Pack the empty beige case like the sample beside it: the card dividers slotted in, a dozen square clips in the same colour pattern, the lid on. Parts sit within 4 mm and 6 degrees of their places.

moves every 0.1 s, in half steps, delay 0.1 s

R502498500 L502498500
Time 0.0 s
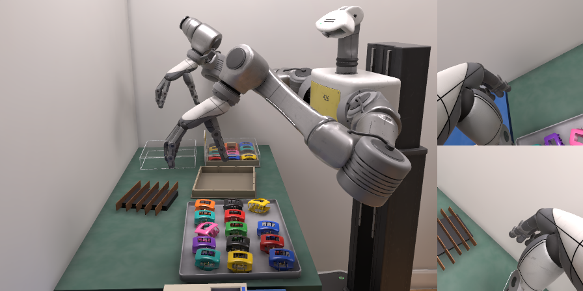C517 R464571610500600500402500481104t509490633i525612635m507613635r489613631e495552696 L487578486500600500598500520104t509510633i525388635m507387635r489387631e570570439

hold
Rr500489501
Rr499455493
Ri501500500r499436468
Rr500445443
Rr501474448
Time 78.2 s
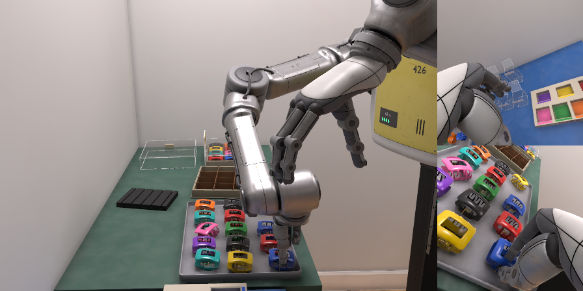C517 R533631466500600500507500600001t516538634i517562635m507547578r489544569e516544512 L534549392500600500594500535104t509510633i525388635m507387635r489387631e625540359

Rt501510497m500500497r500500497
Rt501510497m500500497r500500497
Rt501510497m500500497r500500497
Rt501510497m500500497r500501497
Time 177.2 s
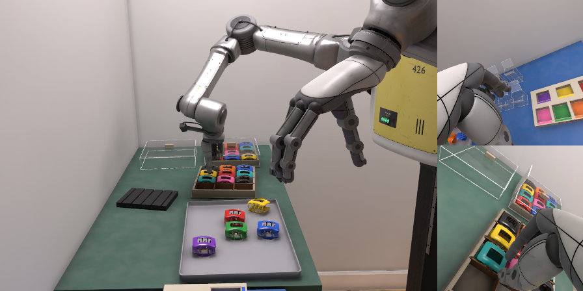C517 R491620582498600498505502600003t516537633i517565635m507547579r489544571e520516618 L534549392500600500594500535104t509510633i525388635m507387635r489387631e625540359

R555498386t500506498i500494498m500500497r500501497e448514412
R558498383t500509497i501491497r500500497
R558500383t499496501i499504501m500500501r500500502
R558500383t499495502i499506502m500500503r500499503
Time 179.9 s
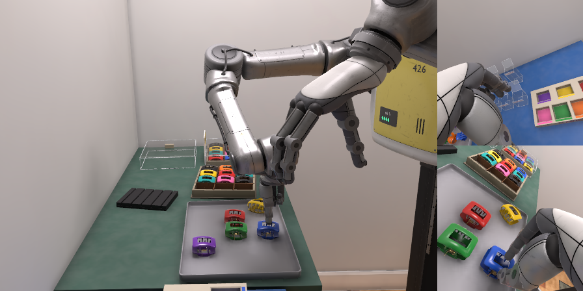C517 R529623501500600500506500600007t516534635i517567636m507547580r489543572e503534543 L534549392500600500594500535104t509510633i525388635m507387635r489387631e625540359

R504526503
R502534502
R502528502
R502516502
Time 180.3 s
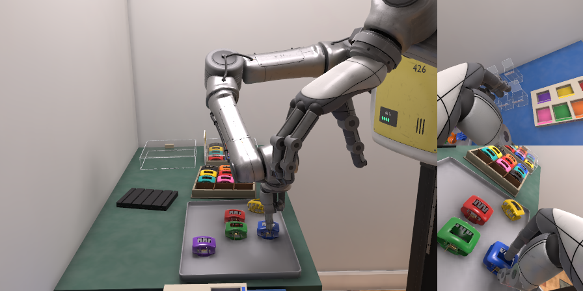C517 R529628501500600500507500600007t516534635i517567636m507547580r489543572e503538542 L534549392500600500594500535104t509510633i525388635m507387635r489387631e625540359

hold
hold
Rt500503500i500497500
R502500502t501506500i500494500
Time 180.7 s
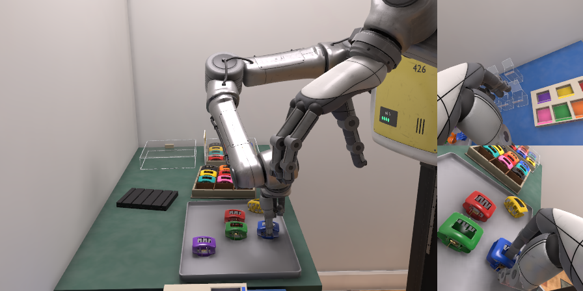C517 R529630502500600500507500600007t516534635i517567636m507547580r489543572e503539542 L534549392500600500594500535104t509510633i525388635m507387635r489387631e625540359

hold
Rt501505500i501494500
Rt501503499i501496499
Rt501508497i502491497m500500498r500500498
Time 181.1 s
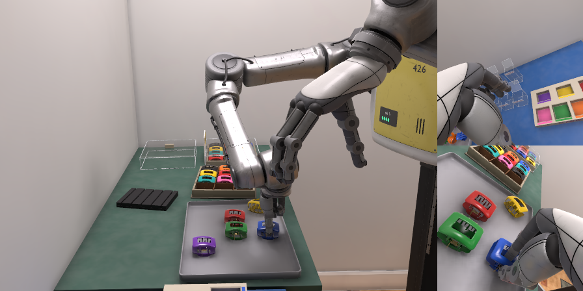C517 R529630501500600500507500600001t516538635i517563636m507547580r489543572e503539542 L534549392500600500594500535104t509510633i525388635m507387635r489387631e625540359

Rt501512496i502488495m500500496r500500497
Rt501513496r500500497
Rt501513496i501488496m500500497r500500497
Rt501513496m500500497r500500497
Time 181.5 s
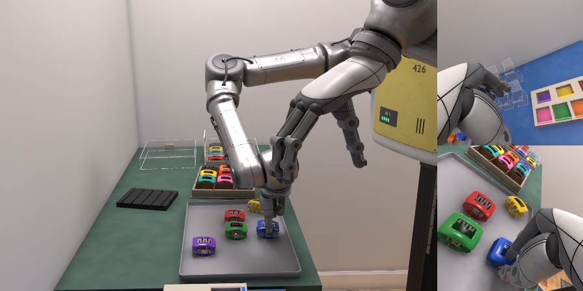C517 R529631502500600500507500600000t517539634i518561636m507547576r489543569e503539542 L534549392500600500594500535104t509510633i525388635m507387635r489387631e625540359

Rt501512496i502488496m500500497r500500497
Rt501512496m500500497r500500497
Rt501512496m500500497r500501497
R500496502
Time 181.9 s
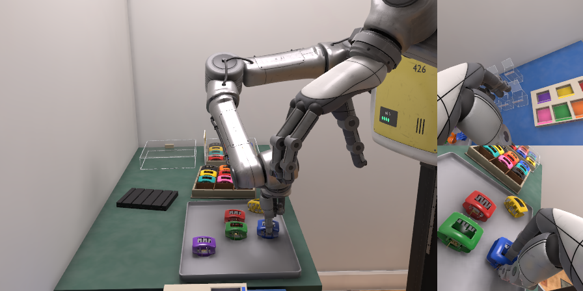C517 R529631502500600500507500600000t517539634i517561636m507547573r490543565e503539542 L534549392500600500594500535104t509510633i525388635m507387635r489387631e625540359

R500488502t501512496m500500497r500501497
R501476504
R501456504t501512496m500501497r500501498
R500438508
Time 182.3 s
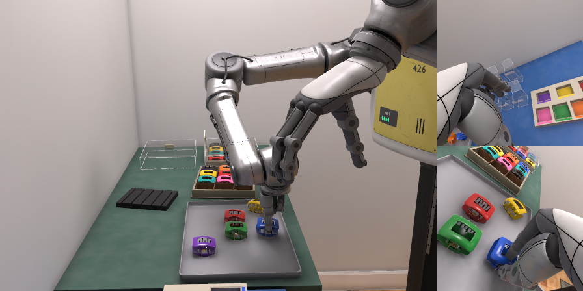C517 R529628502500600500507500600000t517539634i517561636m507548570r489545562e503538542 L534549392500600500594500535104t509510633i525388635m507387635r489387631e625540359

R493446525
R482468549t501512496r499501499
R467486583500500500500
R458496610498500502500
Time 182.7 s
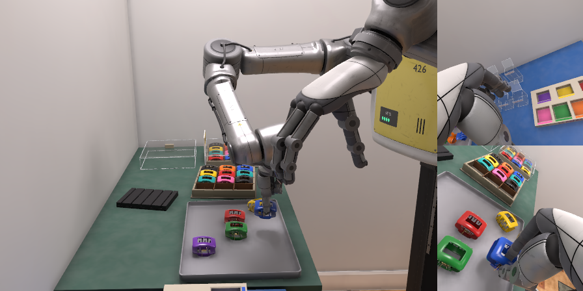C517 R527618507500600500507500600000t517539634i517561636m507549568r489546561e502530550 L535549392500600500594500535104t509510633i525388635m507387635r489387631e625540359

R453498623
R451498627498498500500
R451500627
R451500627500498502500
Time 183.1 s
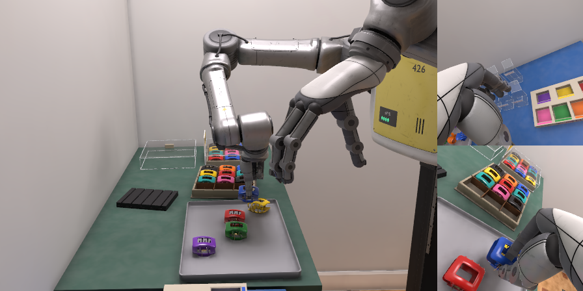C517 R517617532500600497507503600000t517539634i517561636m507549568r488546560e502524577 L534549392500600500594500535104t509510633i525388635m507387635r489387631e626540359

R451502627500498502500
R453504623
R459504606500498502500e543480584
R467504587e537482562
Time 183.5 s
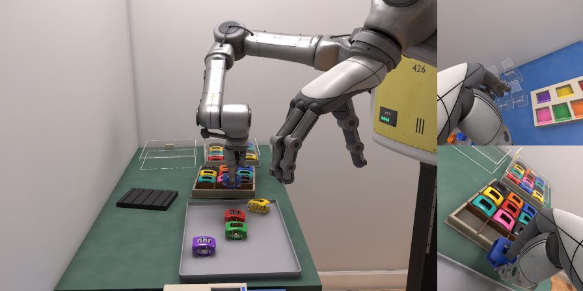C517 R506618559500600496505504600000t517539634i517561636m507549568r488546560e511519604 L534549392500600500594500535104t509510633i525388635m507387635r489387631e626540358

R479502553
R489500524
R496498509
hold
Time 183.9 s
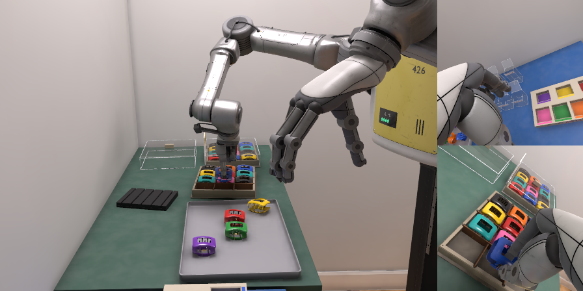C517 R501619572499600496504504600000t517539634i517561636m507549568r488546560e516517613 L534549392500600500594500535104t509510633i525388635m507387635r489387631e625540359

hold
hold
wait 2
R502500498
hold
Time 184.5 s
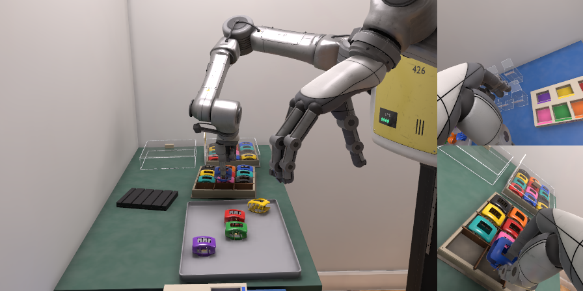C517 R501619573499600496505504600000t517539634i517561636m507549568r488546560e517517613 L534549392500600500594500535104t509510633i525388635m507387635r489387631e625540359

R502498498
hold
hold
R502504500496502499500
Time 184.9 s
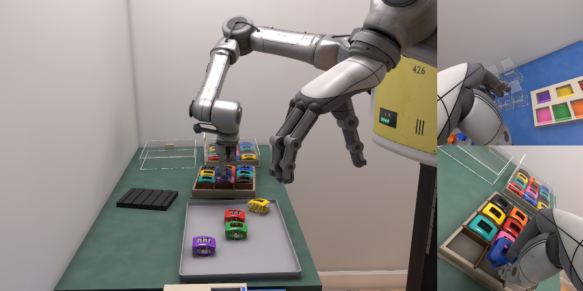C517 R501619572499600496505504600000t517539634i517561636m507549568r488546560e516517613 L534549392500600500594500535104t509510633i525388635m507387635r489387631e625540359

R502512500494502499500
R504524503494502499500
R504534503496502499500
R502536500
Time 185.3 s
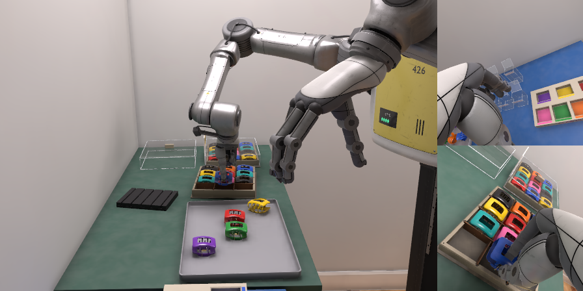C517 R501623572500600493506507600000t517539634i517561636m507549568r488546560e517518614 L534549392500600500594500535104t509510633i525388635m507387635r489387631e625540359

R502532500
R502524502
R503514505
hold
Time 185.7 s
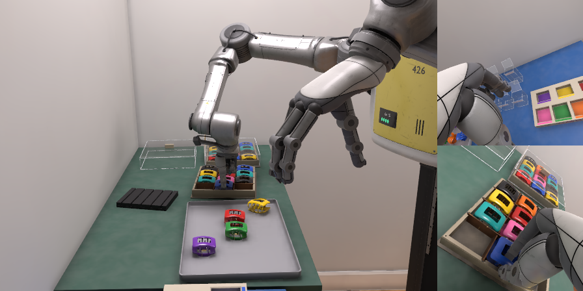C517 R501629572500600492506508600000t517539634i517561636m507549568r488546560e515523612 L534549392500600500594500535104t509510633i525388635m507387635r489387631e625540359

hold
hold
Rt501506498i501494498
Rt500499500i500499500
Ri500501500
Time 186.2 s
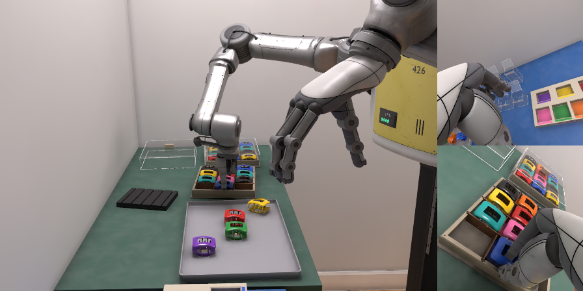C517 R501630573500600492506508599000t517539634i517561636m507549568r488546560e515523613 L534549392500600500594500535104t509510633i525388635m507387635r489387631e625540359

hold
Rt500500499i500501500
Rt500499500i500501500
Rt499495500i499505500m500500501r500500501
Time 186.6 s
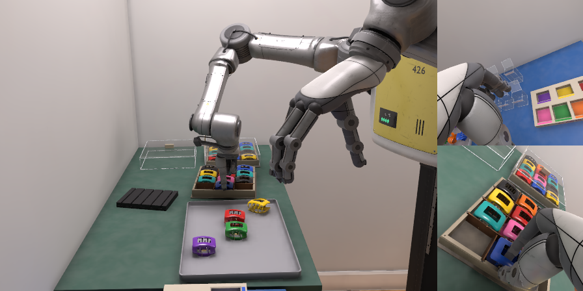C517 R501630573500600492506508599002t516537634i517563636m507549568r488546560e515523613 L534549392500600500594500535104t509510633i525388635m507387635r489387631e625540359

Rt499494500i499507499m500501504r500498505
Rt499496500i499505499m500499507r500499506
Rt500499500m500499504r501499506
Rm499498507r501499506
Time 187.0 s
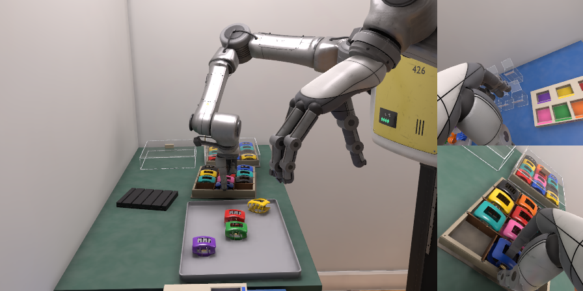C517 R501630573500600492506508599011t515532634i517569635m507549572r489545564e515523613 L534549392500600500594500535104t509510633i525388635m507387635r489387631e625540359

R502496502i500499500
R501486504m500500505r500499503
R502474509r500500502
R504466511t500502500i500498500m500500502
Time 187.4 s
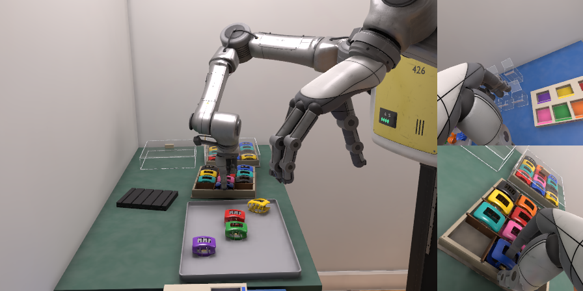C517 R501629573500600492506508599009t516532634i517569635m507547578r489544570e516522613 L534549392500600500594500535104t509510633i525388635m507387635r489387631e625540359

R504460513t500503499m500500501
R504464501t501508498i501494498m500500498r500500498
R506478479t500499500i500501500m500501500r500499500
R506490446502500500500t500502500i500497500m499500500e469502451
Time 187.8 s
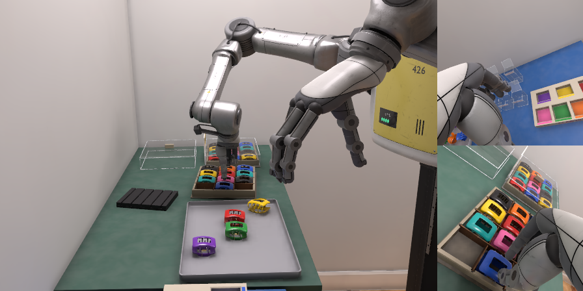C517 R502621575500600492506508599005t516536633i517566635m507547580r489544571e519518617 L534549392500600500594500535104t509510633i525388635m507387635r489387631e625540359

R510496408504498501500t500504499i501495499m500500498r500500498e448512412
R513500384506498499500t500509497i501490497m500500496r500500497e440522388
R517500373t499498501i499501501m500500501r500500501
R517502371504498499500t499494502i499506502
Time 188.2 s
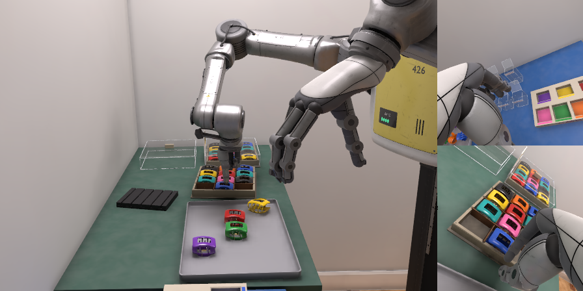C517 R503620557500600495506505600000t517540632i518560633m507547577r489543569e509520601 L534549392500600500593500535104t509510633i525388635m507387635r489387631e625540359

R517506371504498501500
R517508383504498501500
R515508405
R509506434500498500500
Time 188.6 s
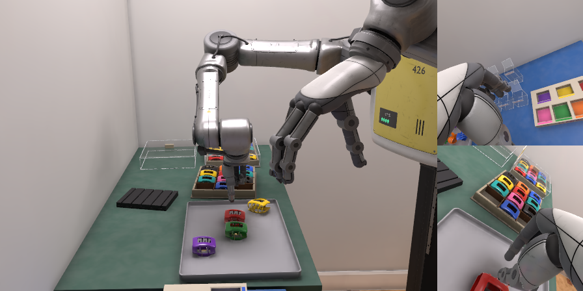C517 R507621529500600499504501600006t516535634i517566635m507547580r489543572e501527574 L534549392500600500594500535104t509510633i525388635m507387635r489387631e625540359

R505504464500500500500
R503502486
hold
hold
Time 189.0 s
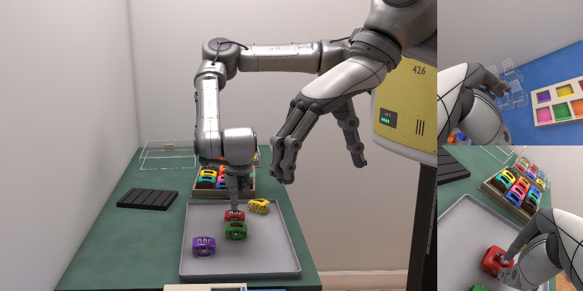C517 R508622519500600500504500600006t516534634i517566635m507547580r489543572e501530563 L534549392500600500594500535104t509510633i525388635m507387635r489387631e625540359

hold
hold
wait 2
R501498506
hold
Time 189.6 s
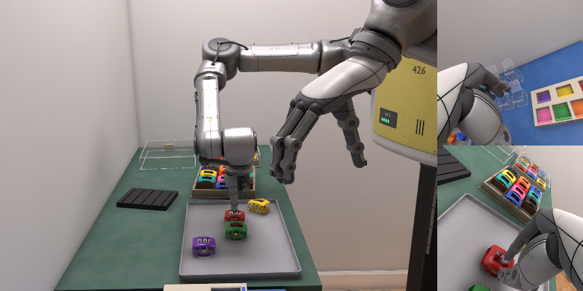C517 R508623519500600500504500600006t516534634i517566635m507547580r489543572e501530564 L534549392500600500594500535104t509510633i525388635m507387635r489387631e625540359

hold
hold
R502508502
R504516503
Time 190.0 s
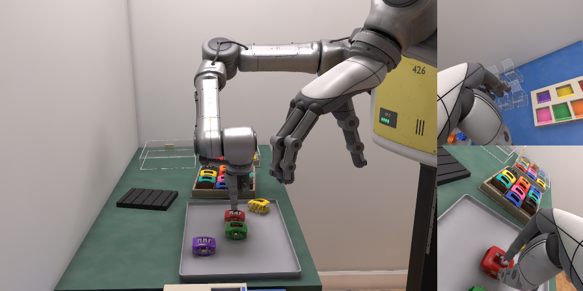C517 R508622519500600500504500600006t516534634i517566635m507547580r489543572e501530564 L534549392500600500594500535104t509510633i525388635m507387635r489387631e625540359

R504526503
R502534502
R502528502
R502516502
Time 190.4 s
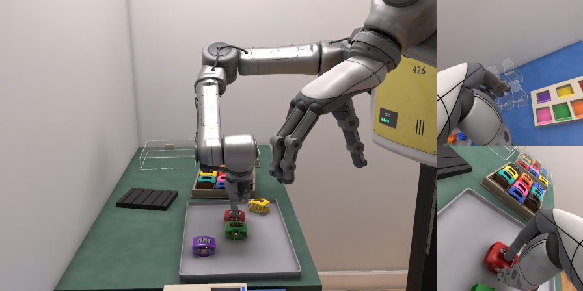C517 R508628520500600500504500600006t516534634i517566635m507547580r489543572e501534563 L534549392500600500594500535104t509510633i525388635m507387635r489387631e625540359

R502506502
hold
hold
Rt501504500i500497500
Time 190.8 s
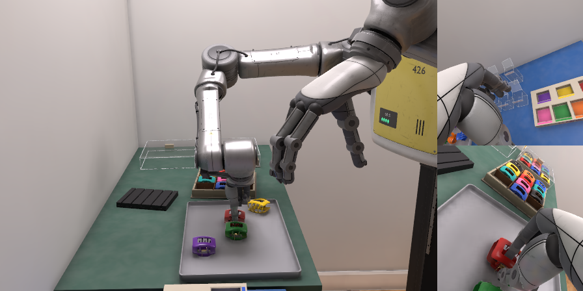C517 R508631520500600500504500600006t516534634i517566635m507547580r489543572e501535563 L534549392500600500594500535104t509510633i525388635m507387635r489387631e625540359

Rt501506500i500496500
Ri500496500
Rt500503500i500497500
Rt500504499i501496499r500501499
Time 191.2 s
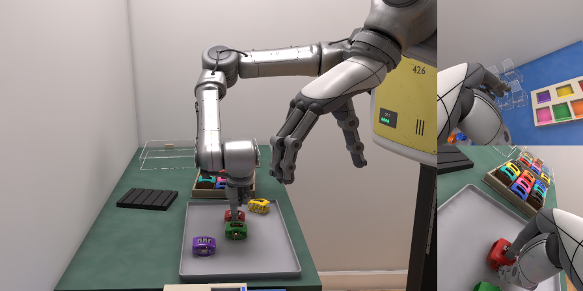C517 R508631520500600500504500600001t516538635i517564636m507547580r489543572e501535563 L534549392500600500594500535104t509510633i525388635m507387635r489387631e625540359

Rt501508497i502491497m500500497r500500497
Rt501512496i502489496
Rt501511496m500500496r500500497
Rt501512496i501489496m500500497r500500497
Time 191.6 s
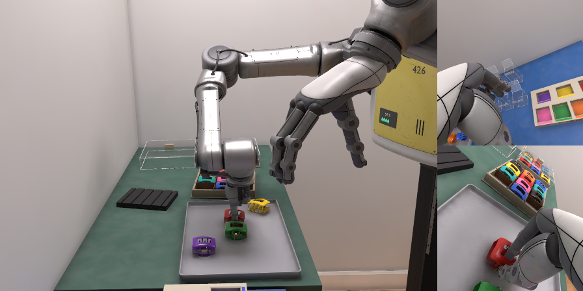C517 R508631520500600500504500600000t517539634i518562635m507547578r489543569e501535563 L534549392500600500594500535104t509510633i525388635m507387635r489387631e625540359

Rt501512496m500500497r500500497
Rt501511496m500500497r500500497
Rt501511496m500500497r500500497
Rt501511496m500500497r500501497
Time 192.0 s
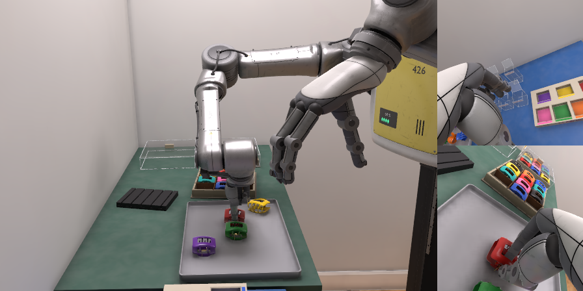C517 R508631520500600500504500600000t517539634i517562635m507548574r489543566e501535563 L534549392500600500594500535104t509510633i525388635m507387635r489387631e625540359

R502494502t501512497m500500497r500501497
R502486502t501512497m500500497
R502466502t501512497m500500497r500501498e500474502 Le496500501
R500444502t501512496m500500497
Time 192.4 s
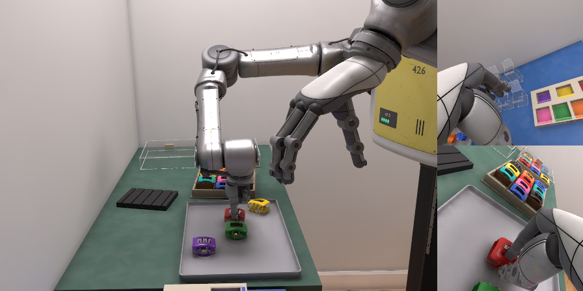C517 R508629520500600500504500600000t517539634i517562635m507548571r489544562e501534563 L534549392500600500594500535104t509510633i525388635m507387635r489387631e625540359

R495442513t501512496m500501498r500501499
R490456533t501511496r499502499
R478476561t501511496
R464490591498502500500t501511496
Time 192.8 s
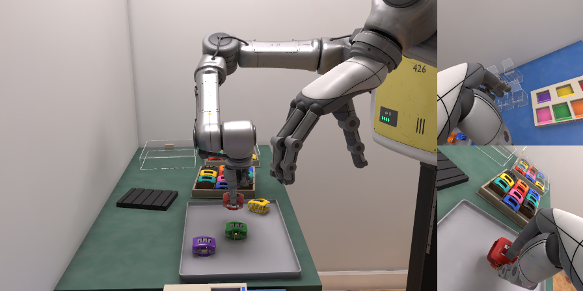C517 R507618523500600500504500600000t517539634i517562635m507549568r489546561e501526568 L535549392500600500594500535104t509510633i525388635m507387635r489387631e626540359

R456498612t501511496
R451500623498500502500t501511497
R451502623498500502500t501511497
R452504621498500502500t501511497e537480593
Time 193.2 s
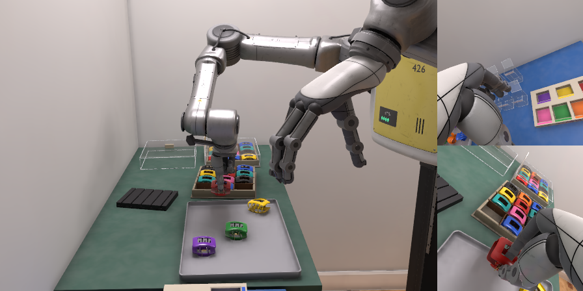C517 R497617545500600498505502600000t517539634i517562635m507549568r488547560e505521590 L534549392500600500594500535104t509510633i525388635m507387635r489387631e626540359

R456504610498500502500t501512496
R463504593t501511496
R475502566500500502500t501511496
R487500536t501511496
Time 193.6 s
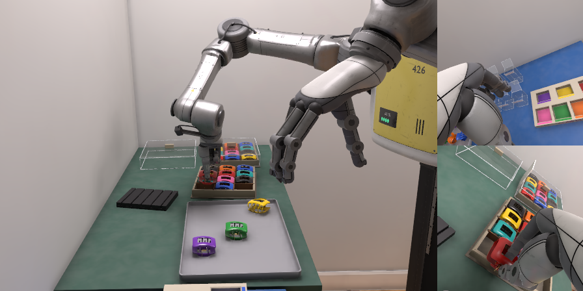C517 R488619569500600496505504600000t517539634i517562635m507549568r488547560e513518608 L534549392500600500594500535104t509510633i525388635m507387635r489387631e625540359

R495500515t501511497
Rt501511497
Rt501511497
Rt501511496
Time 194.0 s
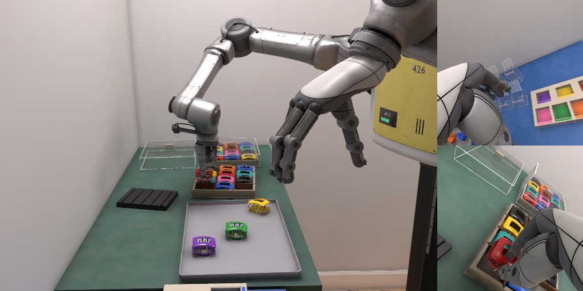C517 R485619574499600495505505600000t517539634i517562635m507549568r488547560e515518611 L534549392500600500594500535104t509510633i525388635m507387635r489387631e625540359

Rt501511496
Rt501511496
Rt501511497
R502498498t500511497
Rt500511497
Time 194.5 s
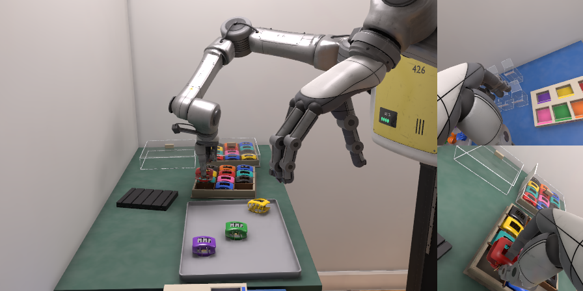C517 R485619574499600496505504600000t517539634i517562635m507549568r488547560e515518611 L534549392500600500594500535104t509510633i525388635m507387635r489387631e625540359

Rt501511496
Rt500511496
R502498500t500511496
Rt500511497
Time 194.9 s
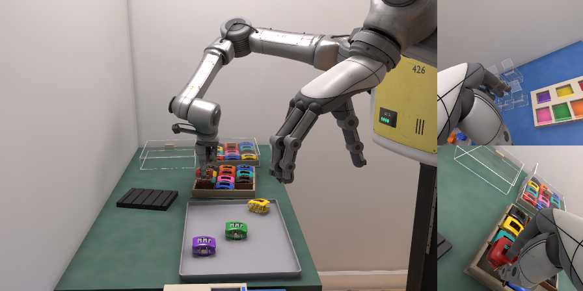C517 R485619573499600496505504600000t517539634i517562635m507549568r488547560e515518611 L534549392500600500594500535104t509510633i525388635m507387635r489387631e625540359

R502504500t500511497
R502512500t500511497
R502522500502500500500t500512496
R500532500t500511496
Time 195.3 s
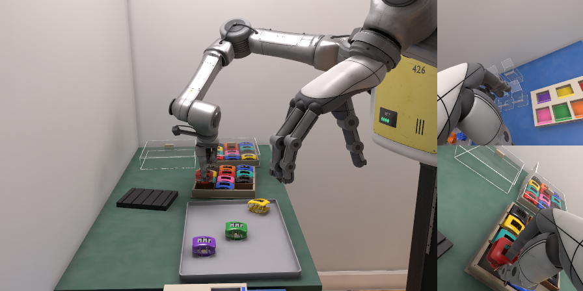C517 R485621573499600496505504600000t517539634i517562635m507549568r488547560e515519611 L534549392500600500594500535104t509510633i525388635m507387635r489387631e625540359

R500536498t500511496
R502532500t500511496
R504522503t500511497
R501512504t500511497
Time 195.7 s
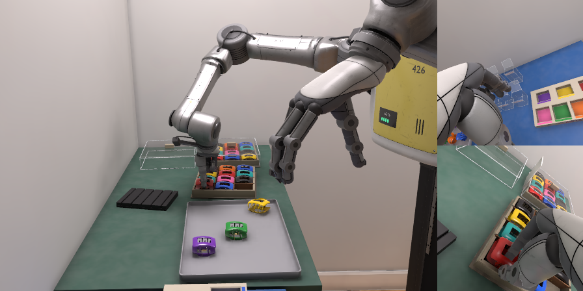C517 R485629573499600497505503600000t517539634i517562635m507549568r488547560e512523608 L534549392500600500594500535104t509510633i525388635m507387635r489387631e625540359

R502506502t500511497
Rt500511496
Rt500512496
Rt500511496
Rt500511496e496494491
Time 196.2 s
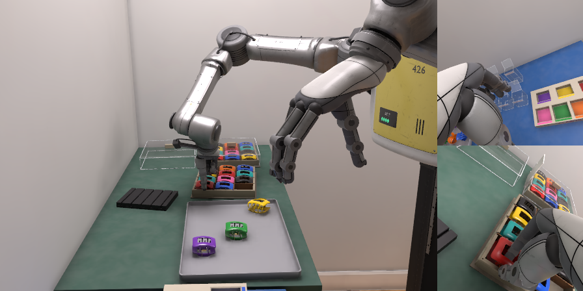C517 R485630574499600496505504600000t517539634i517562635m507549568r488547560e512524608 L534549392500600500594500535104t509510633i525388635m507387635r489387631e625540359

Rt500511496e491478476
Rt500511497e488466467
Rt500511497e486460457
Rt500512497e485458450
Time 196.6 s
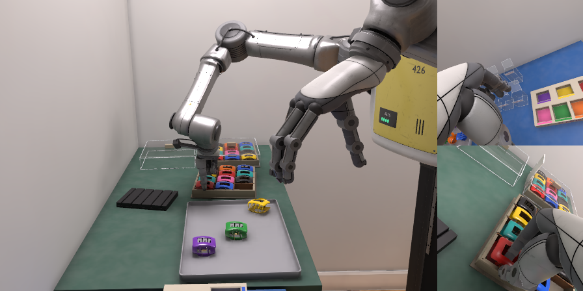C517 R485630574499600496505504600000t517539634i517562635m507549568r488547560e511520604 L534549392500600500594500535104t509510633i525388635m507387635r489387631e625540359

Rt500511497e486460446
R502498500500500498500t500511496e488462447
Rt500511496e489464441
R502498502t500511496e492472449
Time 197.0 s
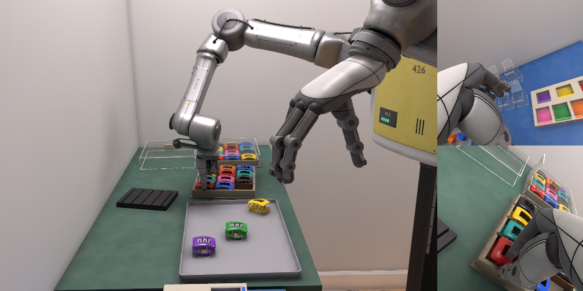C517 R485630573499600496505504600000t517539634i517562635m507549568r488547560e508511594 L534549392500600500594500535104t509510633i525388635m507387635r489387631e625540359

Rt500511497e495488473
Rt500511497
Rt500511497
Rt500512496
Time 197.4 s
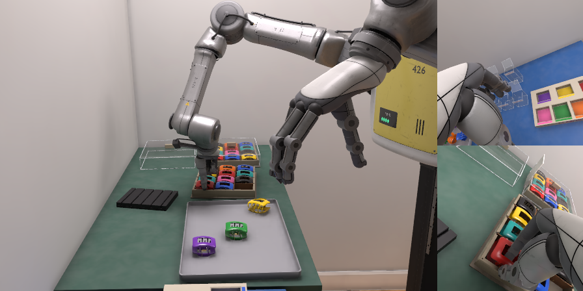C517 R485630574499600496505504600000t517539634i517562635m507549568r488547560e508506587 L534549392500600500594500535104t509510633i525388635m507387635r489387631e625540359

Rt500512496
Rt500511497
Rt500505499i501495499
Rt500499500i500499500
Ri500501500
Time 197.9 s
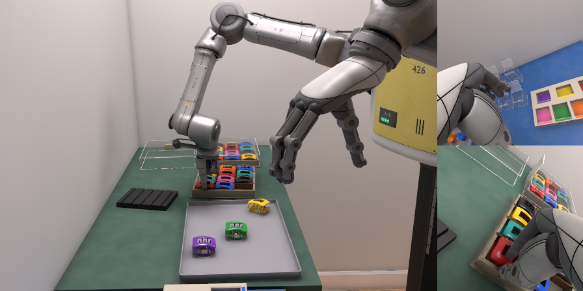C517 R485630574500600496505504600001t517539634i517562636m507549568r488547560e508506587 L534549392500600500594500535104t509510633i525388635m507387635r489387631e625540359

Rt500499500
Rt500499500i500501500
Rt500498500i500501500
Rt499494499i499505499m500500501r500499501
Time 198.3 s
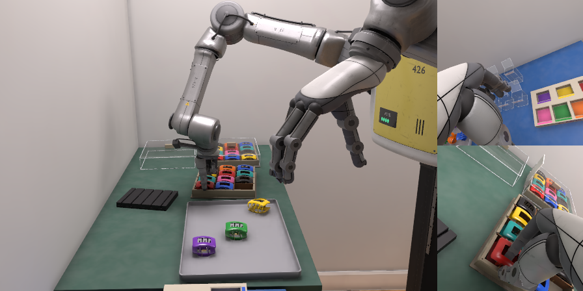C517 R485630574500600496505504600003t516537634i517564636m507549568r488547560e508506587 L534549392500600500594500535104t509510633i525388635m507387635r489387631e625540359

Ri499505499m500498504r500498505
Rt499496500i499504500m500497506r501497507
Rm500500506r501497507
R502496502t500500501m500500504r500499506
